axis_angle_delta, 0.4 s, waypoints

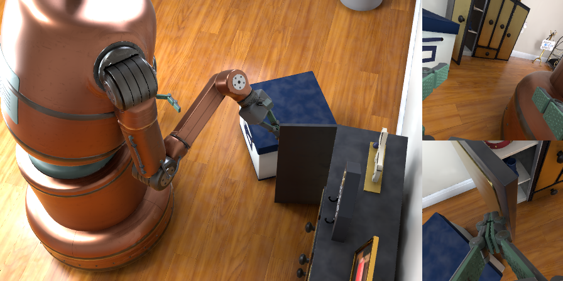R 595 -278 388, 41 -52 -75, -79 -61 -1, 0. L 326 119 205, 20 -98 -7, -98 -21 7, 138. Camera -20 -1121 1877, 22 53 -82, 88 -47 -6

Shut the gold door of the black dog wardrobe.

right position: -3.8 -10.0 0.1; rotation: 0.00 0.00 1.00 4.5
left position: 0.0 0.0 0.0; rotation: 0.06 -0.24 0.97 0.1
